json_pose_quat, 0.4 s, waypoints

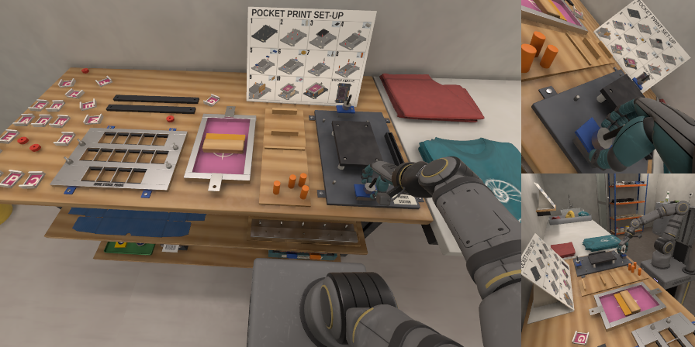R 331 -103 58, 1 0 -100, 99 14 1, 33, tips 12 16 104, 18 62 106, 3 62 106. Base. Head 3 54. Camera 12 162 543, 58 3 -81, 5 -100 0
{"arm": {"position": [0.331, -0.103, 0.058], "rotation": [0.004, 0.654, 0.757, 0.002], "gripper": 0.033, "thumb": [0.012, 0.016, 0.104], "index": [0.018, 0.062, 0.106], "middle": [0.003, 0.062, 0.106]}, "base": [0.000, 0.000, 0.000], "head": [0.051, 0.947]}

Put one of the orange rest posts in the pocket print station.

{"arm": {"position": [0.332, -0.102, 0.122], "gripper": 0.034, "thumb": [0.013, 0.016, 0.104]}}
